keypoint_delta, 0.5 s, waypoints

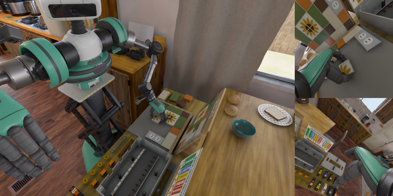R -218 265 163, 0 100 -1, 85 0 -53, 96, tips 15 -12 123, 21 106 124, 4 106 125, -13 107 122, -28 104 102. L 74 729 635, 1 100 1, -84 0 55, 49, tips 15 -13 125, 24 -77 125, 6 -77 126, -10 -40 66, -22 -39 59. Base. Camera 1556, 1 66 75, 100 -2 0

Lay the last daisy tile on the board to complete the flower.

R500500500 L507479500528499505472499495t500485498i499508499m500507498r500500494l501499496 B500500500
